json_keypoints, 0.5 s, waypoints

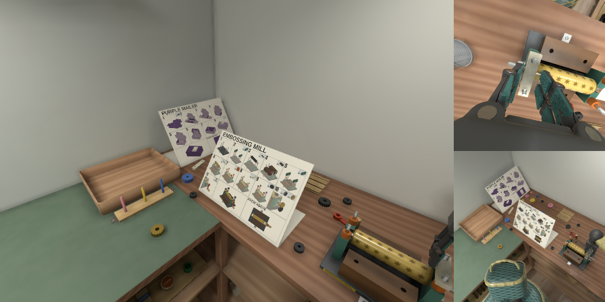R 633 -226 165, 0 2 -100, 20 98 2, 35. Base. Camera 127 49 598, 74 48 -47, 55 -84 0
{"arm": {"points": [633.1, -228.6, 284.8, 627.8, -253.3, 164.3, 638.9, -199.4, 165.3]}, "base": [0.0, 0.0, 0.000]}

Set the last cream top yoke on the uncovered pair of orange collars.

{"arm": {"points": [626.9, -170.2, 334.1, 614.8, -193.2, 213.8, 641.3, -145.0, 214.5]}}
